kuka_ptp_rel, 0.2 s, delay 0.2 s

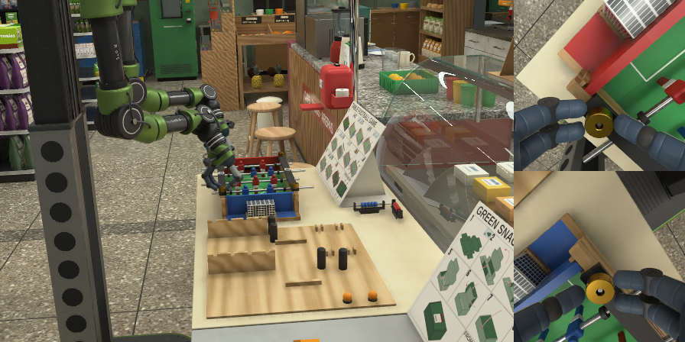R joints -51 -4 88 -40 -81 -91, 358 17 890, -1 0 -100, -85 53 1, 25, tips 0 -21 129, 12 21 131, -12 20 131. L joints 42 -10 94 40 -86 86, 357 377 889, -1 0 -100, 67 -74 -1, 24, tips 0 21 129, 12 -20 131, -12 -20 131. Torso joints 822. Base. Camera 340 -1879 1559, 6 95 -31, 100 -8 -4

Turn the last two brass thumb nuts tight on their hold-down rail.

R: PTP_REL {A1 3.52, A2 -2.10, A3 1.88, A4 13.29, A5 10.63, A6 -25.97}
R: GRIP(23.7)
R: SET_middle({middle_x 0.0, middle_y -1.1, middle_z 0.0})
L: PTP_REL {A1 -3.85, A2 -2.34, A3 1.76, A4 -11.06, A5 12.35, A6 24.11}
L: GRIP(23.2)
L: SET_index({index_x 0.0, index_y 0.9, index_z -0.1})
L: SET_middle({middle_x 0.0, middle_y 1.0, middle_z 0.1})
